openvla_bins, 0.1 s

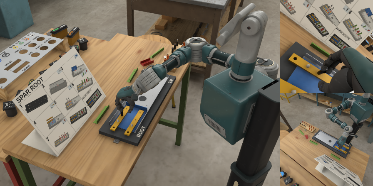R -65 74 1363, -1 77 64, -91 -27 31, 22, tips 15 27 124, 24 64 125, 6 65 125, -10 41 66, -21 39 59. Base. Camera 1013, 0 -77 -64

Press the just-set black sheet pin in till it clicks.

128 126 126 128 128 128 72 128 128 128 128 129 128 128 128 128 128 128 128 128 128 128 128 128 128
